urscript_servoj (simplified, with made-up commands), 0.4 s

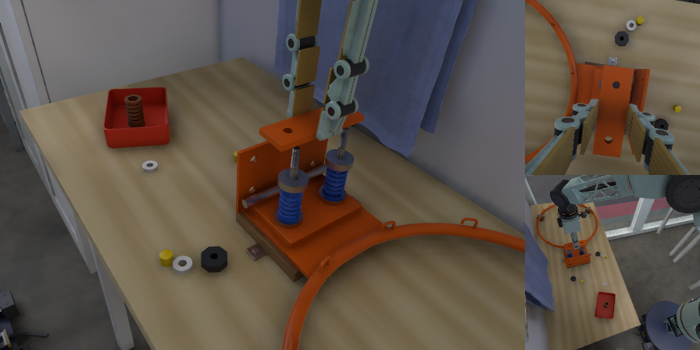R joints -47 52 69 0 60 -42, 680 704 203, -1 -2 -100, -100 0 1, 43. Torso joints 160. Camera 1007 358 465, -61 50 -62, 60 80 5
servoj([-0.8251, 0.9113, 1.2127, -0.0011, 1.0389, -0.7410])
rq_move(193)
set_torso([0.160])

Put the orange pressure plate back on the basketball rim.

servoj([-0.8250, 0.9269, 1.1963, -0.0018, 1.0174, -0.7405])
rq_move(207)
